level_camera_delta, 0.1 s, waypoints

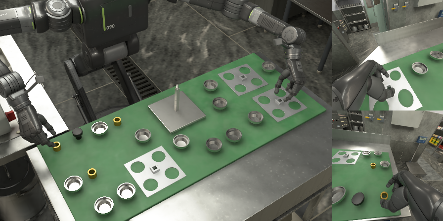R -376 1011 850, 46 88 8, 17 0 -99, 22, tips 15 21 125, 15 73 125, 6 43 74, -10 40 66, -21 39 60. L 445 1016 1074, -40 89 -23, -50 0 86, 21, tips 15 -22 124, 15 -71 125, 6 -44 75, -10 -41 66, -21 -39 60. Base. Camera 1079, 1 72 70, 100 -1 0

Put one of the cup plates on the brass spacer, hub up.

R502515499501500500499t500500500i499500501m500500500r500500499l500500500 L502498503500500500499t500500500i499500500m500501500r500500500l500500500 B500500501
